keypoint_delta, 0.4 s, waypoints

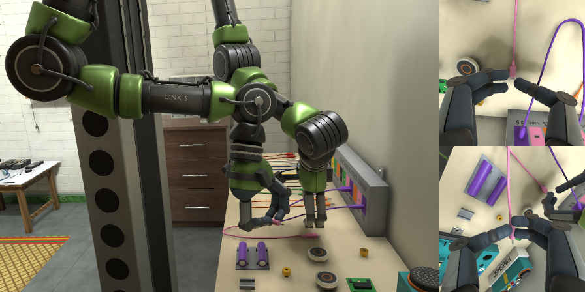R 88 329 595, 38 92 12, 71 -37 60, 0, tips 0 -8 125, 12 7 129, -12 9 130. L 189 387 693, 0 100 -1, 8 1 100, 7, tips 0 12 127, 12 -12 129, -12 -12 129. Base. Camera 1225, -1 27 96, 100 5 0

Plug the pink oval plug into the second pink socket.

R500500500t500517487i500484489m500483489 L493537499501499507502500498t500502502i500499502m500499501
